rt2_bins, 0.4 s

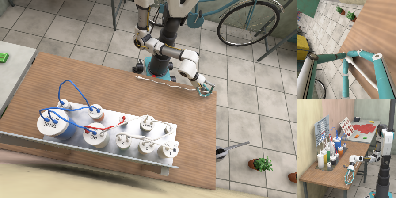R 443 213 20, 25 73 -64, -21 -60 -77, 7, tips 0 -7 197, 10 3 198, -11 4 198. Base. Camera 808 -358 909, -36 17 -92, 13 98 13

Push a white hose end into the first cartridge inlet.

0 128 128 137 128 128 128 255 128 128 128 127 127 128 128 127 128 128 128 128
